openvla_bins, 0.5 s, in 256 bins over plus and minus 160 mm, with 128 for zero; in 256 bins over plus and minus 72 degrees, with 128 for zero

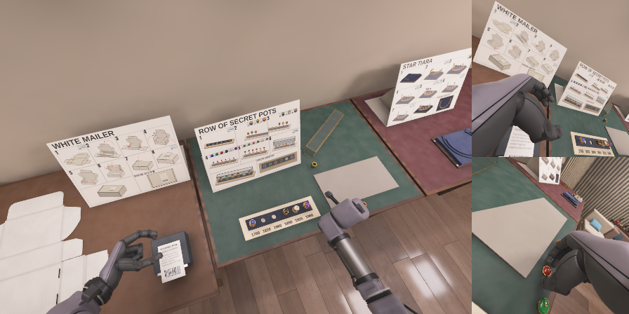R 433 220 862, 0 49 87, 91 -37 21, 27, tips 15 26 125, 22 68 125, 5 68 125, -11 40 66, -27 38 59. L -225 247 598, 84 -8 54, 46 63 -62, 48, tips 15 -15 124, 23 -79 125, 5 -78 126, -11 -41 66, -27 -38 59. Base. Head -17 60. Camera 877, 0 -50 -87

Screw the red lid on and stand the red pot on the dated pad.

128 129 131 128 128 128 60 128 131 128 128 125 127 128 126 128 128 128 128 128 128 128 128 128 128 128 128 128 128 128 128 128 128 128 128 128 128 128 128 128 128 128 128 128 128 128 128 128 128
